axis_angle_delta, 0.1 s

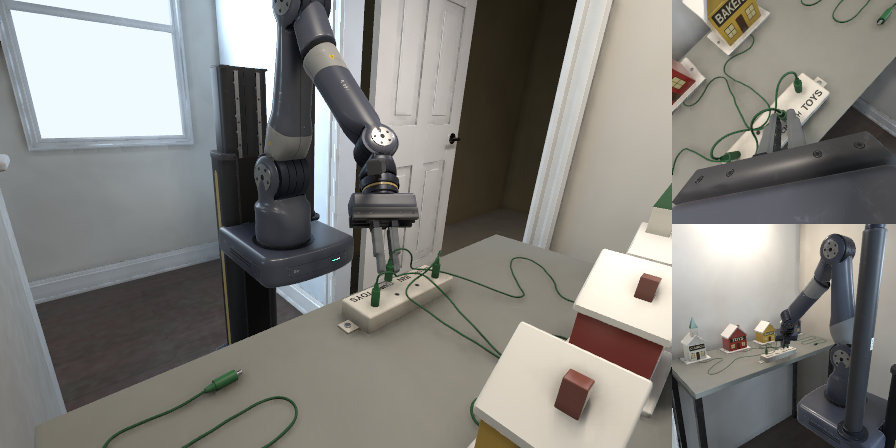R 468 -48 68, 55 -35 -76, -54 -84 0, 11. Base. Camera 797 -435 309, -73 61 -33, 63 77 3

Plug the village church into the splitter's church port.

position: 1.2 0.0 -0.4; gripper: 0.0
base: 0.0 0.0 0.0
